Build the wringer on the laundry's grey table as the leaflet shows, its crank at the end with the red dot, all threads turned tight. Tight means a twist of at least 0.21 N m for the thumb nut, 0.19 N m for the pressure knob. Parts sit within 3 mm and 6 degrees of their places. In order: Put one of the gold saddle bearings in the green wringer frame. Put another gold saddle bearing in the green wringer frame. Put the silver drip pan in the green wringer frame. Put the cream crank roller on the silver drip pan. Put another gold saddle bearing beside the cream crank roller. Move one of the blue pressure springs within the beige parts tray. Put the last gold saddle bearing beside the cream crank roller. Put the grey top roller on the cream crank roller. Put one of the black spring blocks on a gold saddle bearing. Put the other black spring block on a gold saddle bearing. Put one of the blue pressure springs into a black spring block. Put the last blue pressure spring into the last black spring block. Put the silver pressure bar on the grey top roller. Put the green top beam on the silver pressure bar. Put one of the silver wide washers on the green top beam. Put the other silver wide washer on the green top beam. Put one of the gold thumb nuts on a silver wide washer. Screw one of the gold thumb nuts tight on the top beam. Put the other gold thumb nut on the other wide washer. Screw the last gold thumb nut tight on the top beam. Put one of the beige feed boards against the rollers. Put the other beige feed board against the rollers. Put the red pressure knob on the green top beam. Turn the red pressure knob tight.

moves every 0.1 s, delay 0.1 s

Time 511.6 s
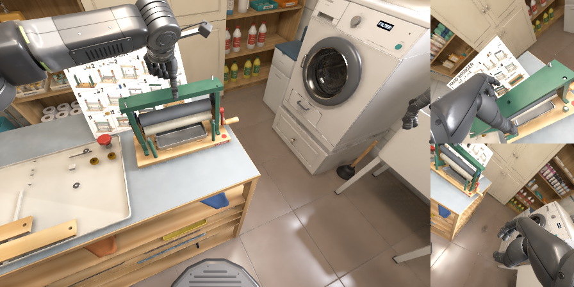C551 R602569313500600500465500594033t515523625i524570626m506571626r490540566l479539560e638552226 L467585376499600496536496407071t515512623i515395624m506457578r490460566l478461560e412536307 E500550

hold
hold
hold
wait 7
L489493501500505500500t500489502i500505502
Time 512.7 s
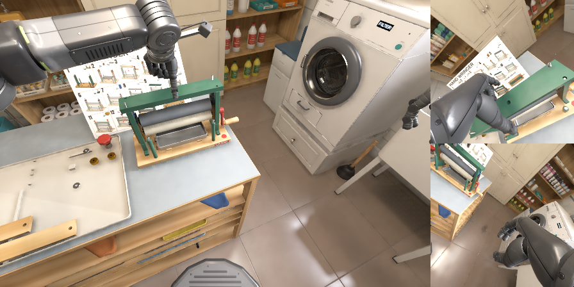C551 R602569313500600500465500594033t515523625i524570626m506571626r490540566l479539560e638552226 L467585376499600496536496407072t515512623i515394624m506456574r490460566l478461560e412536307 E500550

L478488503500511500500t500484501i500511502
L467487505501516499500t500484497i500511501
L462493505501519499500t500488492i500512497
L459498503501520499500t501489485i500510492
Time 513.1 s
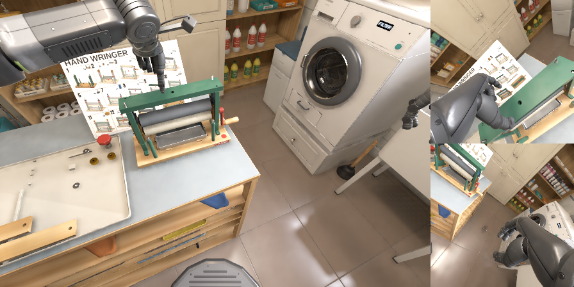C551 R602569313500600500465500594033t515523625i524570626m506571626r490540566l479539560e637552226 L459582377499600496521497402049t515495623i515406625m506456574r490460566l478461560e405536304 E500550

L460502500501521500500t501491486i500512484e466508477
L460505496501521500500t501489490i501511485e467507475
L460508493500521500500t500495495i501510490
L459512489500521499500t500497498i501509497
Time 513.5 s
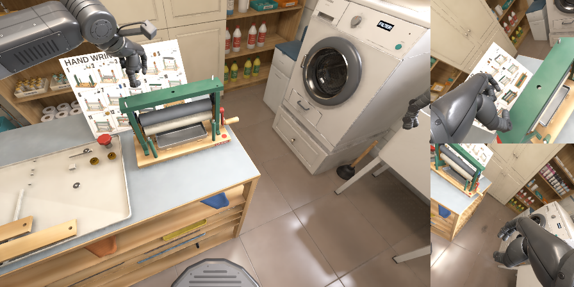C551 R602569313500600500465500594033t515523625i524570626m506571626r490540566l479539560e638552226 L444583377498600498493498400028t516482607i516422609m506456574r490460566l478461560e392539295 E500550

L460516485500521499500t501496500i501504500
L460519482501521499500i501503500
L460522479501521499500i500501500
L460526476500521499500t500501500
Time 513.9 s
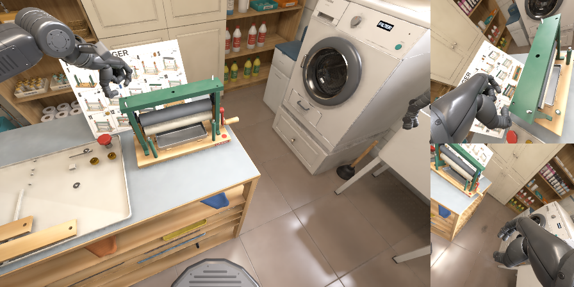C551 R602569313500600500465500594033t515523625i524570626m506571626r490540566l479539560e638552226 L426591370499600499461499408020t517478607i517429608m506456574r490460566l478461560e378547281 E500550

L460529472500521500500t499500499i500503499m500500499r500500499l501499499
L461532469500521500500t500499500i500501500m500501500r501500500l501500500
L462534467500520500500t500498499i500502499r500500499
L464536466500519499500t500499500i500499500m500500501r500500501
